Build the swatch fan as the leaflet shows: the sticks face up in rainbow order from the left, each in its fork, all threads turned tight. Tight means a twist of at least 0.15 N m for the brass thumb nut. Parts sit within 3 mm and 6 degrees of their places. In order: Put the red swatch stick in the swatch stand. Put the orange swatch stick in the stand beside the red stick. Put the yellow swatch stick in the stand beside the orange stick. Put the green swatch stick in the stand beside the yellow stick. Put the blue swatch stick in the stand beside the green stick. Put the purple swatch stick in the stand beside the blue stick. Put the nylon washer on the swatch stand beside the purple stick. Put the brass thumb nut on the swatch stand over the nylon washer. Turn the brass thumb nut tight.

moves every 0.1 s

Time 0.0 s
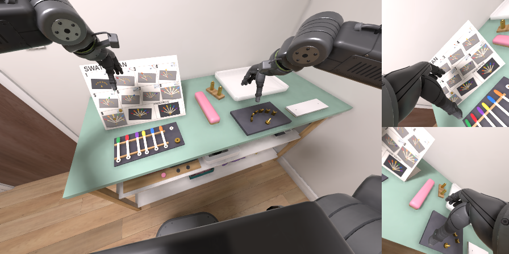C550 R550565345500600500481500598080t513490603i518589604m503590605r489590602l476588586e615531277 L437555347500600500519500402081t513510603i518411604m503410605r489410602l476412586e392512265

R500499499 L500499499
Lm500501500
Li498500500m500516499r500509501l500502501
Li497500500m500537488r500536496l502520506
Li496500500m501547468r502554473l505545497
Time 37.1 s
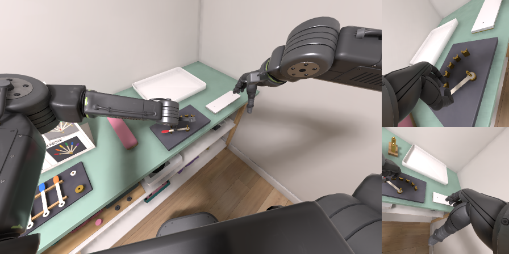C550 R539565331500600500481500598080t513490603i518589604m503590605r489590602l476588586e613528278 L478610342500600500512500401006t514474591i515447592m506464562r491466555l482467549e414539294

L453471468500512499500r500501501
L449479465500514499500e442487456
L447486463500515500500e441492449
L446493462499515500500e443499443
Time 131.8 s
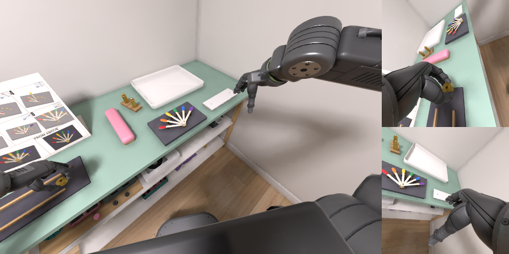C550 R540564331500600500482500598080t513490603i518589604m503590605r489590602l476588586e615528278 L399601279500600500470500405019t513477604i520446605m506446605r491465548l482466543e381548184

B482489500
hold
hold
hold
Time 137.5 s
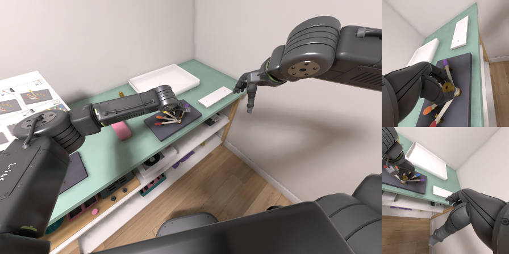C550 R539565331500600500481500598080t513490603i518589604m503590605r489590602l476588586e613528278 L483610358500600500483500401019t513477604i520446605m506446605r491465548l482466543e415562294

L499506499
Lt500483495m499509496r500499499l500499499
L499502498
hold
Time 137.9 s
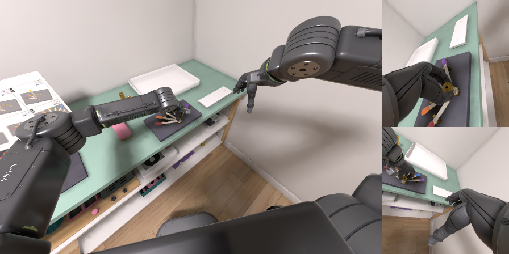C550 R539565331500600500481500598080t513490603i518589604m503590605r489590602l476588586e613528278 L483612358500600500483500401018t513477604i520446605m505446605r491464547l482465542e415563294

L499499499
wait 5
Lt500486496i499507498m500507497
Lt500494499i500503499m500503499
Lt500501500i500499500m500499500
Lt500501500m500499500
Lt500502500i500498500m500498500
Lt500502500i500498500m500498500
Lt500504500i500495500m500495500
Lt500506500i499493500m500493500r500502502l500501501
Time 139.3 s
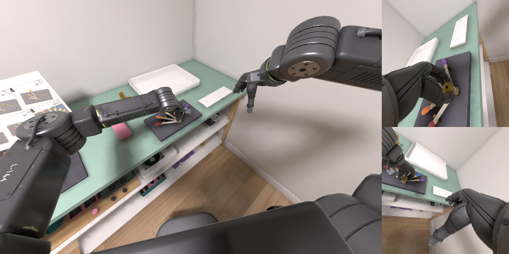C550 R539565331500600500481500598080t513490603i518589604m503590605r489590602l476588586e613528278 L483612358500600500483500401026t513481605i521442605m505442605r491464547l482465542e415563294

Lm500494500r500501505l501502504
Lm500496500l501503504
Lr500500503l500501505
Lr500500504
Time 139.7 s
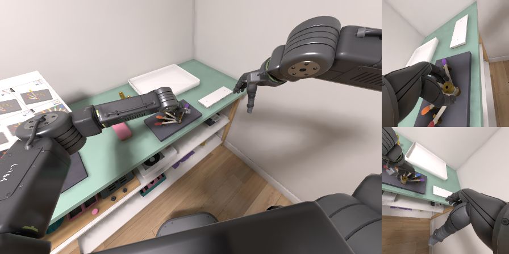C550 R539565331500600500481500598080t513490603i518589604m503590605r489590602l476588586e613528278 L483612358500600500483500401036t513485605i520436605m505436605r492466551l482467546e415563294

Lr500501504
Lr500501502l501500501
Lr500500502l501500501
hold
Ll500500501
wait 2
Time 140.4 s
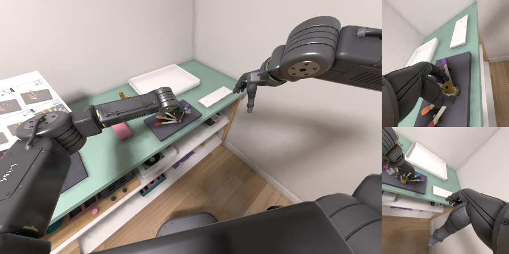C550 R539565331500600500481500598080t513490603i518589604m503590605r489590602l476588586e613528278 L483612358500600500483500401037t513486605i520436605m505436605r492466556l482467550e415563294

L486500492
L477500487
L483500486
L501500489
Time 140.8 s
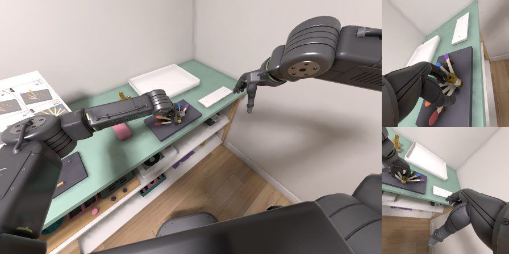C550 R539565331500600500481500598080t513490603i518589604m503590605r489590602l476588586e614528278 L478612355500600501484501401039t513486605i520433606m505436605r492466556l482467550e410563292

L516500493
L523500494i501505500
L526500493i501508500
L524499494i501510499
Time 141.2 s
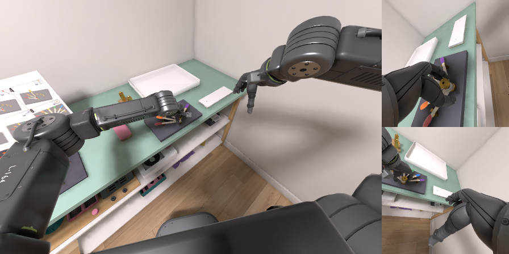C550 R539565331500600500481500598080t513490603i518589604m503590605r489590602l476588586e614528278 L484612354500600500484500401042t513486605i520432606m504430606r492466556l482467550e414564293

L519499500i500508499m501506499
L507499509i500501500m501509499
L482500515i500498500e494496498
L460500513m500501500
